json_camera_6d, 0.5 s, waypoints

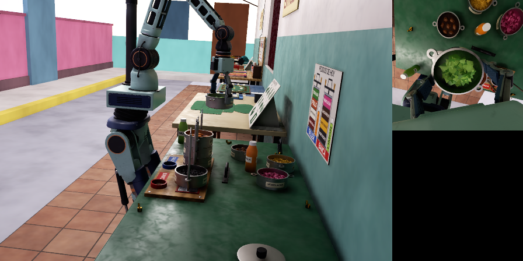R 104 -136 1595, -5 97 25, 42 25 -87, 121. Base. Camera 548, 5 -97 -25
{"arm": {"position": [0.104, -0.136, 1.595], "rotation": [0.904, -0.061, 0.423, 0.424, 0.253, -0.870], "gripper": 0.121}, "base": [0.000, 0.000, 0.000]}

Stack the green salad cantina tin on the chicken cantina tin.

{"arm": {"position": [0.020, -0.121, 1.493], "rotation": [0.673, -0.153, 0.724, 0.738, 0.215, -0.640], "gripper": 0.111}, "base": [0.000, 0.000, 0.000]}
